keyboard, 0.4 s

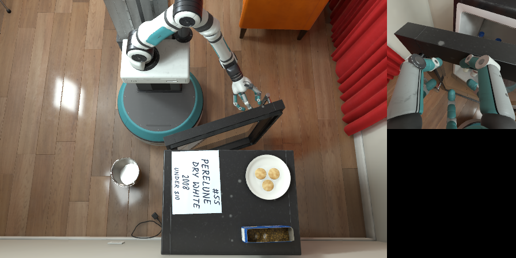R 286 1496 523, 50 57 -65, -75 66 1, 71, tips 0 -43 147, 38 -13 146, 25 35 146, -26 35 146, -41 -13 146. Camera 2324, 0 97 26, 100 0 0

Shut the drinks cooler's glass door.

> d23 s63 e7 index 1 -1 0
